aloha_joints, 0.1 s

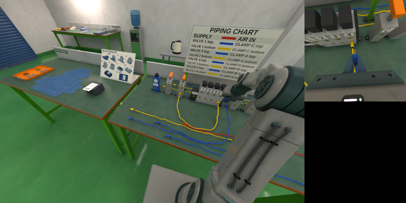R joints 19 23 0 96 8 37 -17, 632 -172 139, 41 -5 -91, -12 -99 0, 13. Torso joints 441. Base. Camera 3 173 607, 70 20 -69, 27 -96 0
[0.324, 0.393, 0.000, 1.680, 0.140, 0.651, -0.296, 0.12, 0.441, 0.000, 0.000, 0.000]

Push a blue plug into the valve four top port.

[0.309, 0.472, 0.013, 1.616, 0.141, 0.629, -0.299, 0.00, 0.441, 0.000, 0.000, 0.000]
